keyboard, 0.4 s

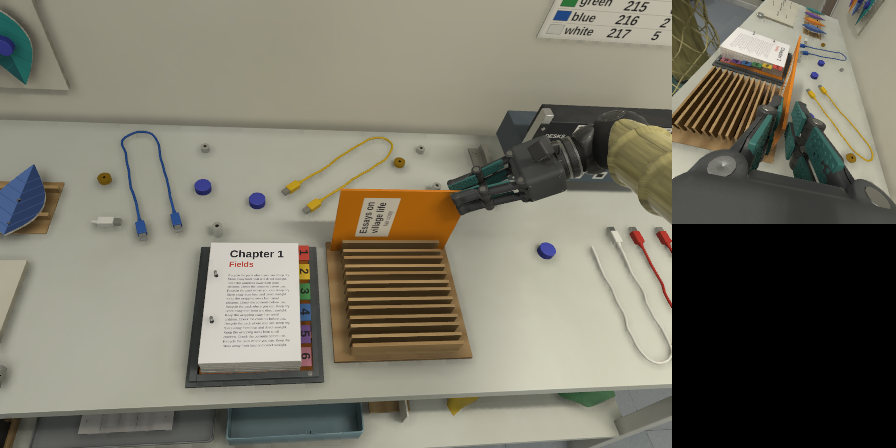R 271 553 490, -83 56 -6, -8 0 100, 15. Camera 1522, 9 80 60, 99 -11 0

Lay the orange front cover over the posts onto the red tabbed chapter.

> a1 s1 x15
